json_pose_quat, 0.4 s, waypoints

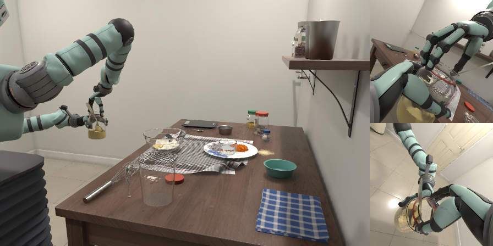R 504 -129 200, 0 0 -100, 34 94 0, 65, tips 13 3 104, 18 80 105, 3 81 105. L 504 -136 152, -44 -88 -18, -88 46 -10, 73, tips 12 9 103, 17 -80 105, 2 -74 107. Camera -612 -887 468, 93 28 -24, 29 -96 0
{"right": {"position": [0.504, -0.129, 0.200], "rotation": [0.002, -0.174, -0.985, -0.001], "gripper": 0.065, "thumb": [0.013, 0.003, 0.104], "index": [0.018, 0.080, 0.105], "middle": [0.003, 0.081, 0.105]}, "left": {"position": [0.504, -0.136, 0.152], "rotation": [0.526, 0.371, -0.674, 0.363], "gripper": 0.073, "thumb": [0.012, 0.009, 0.103], "index": [0.017, -0.080, 0.105], "middle": [0.002, -0.074, 0.107]}}

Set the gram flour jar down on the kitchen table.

{"right": {"gripper": 0.042, "thumb": [0.013, 0.007, 0.104], "index": [0.018, 0.076, 0.105], "middle": [0.003, 0.073, 0.105]}, "left": {"rotation": [0.525, 0.371, -0.674, 0.363], "gripper": 0.058, "thumb": [0.014, -0.034, 0.104], "index": [0.017, -0.051, 0.105], "middle": [0.004, -0.048, 0.100]}}
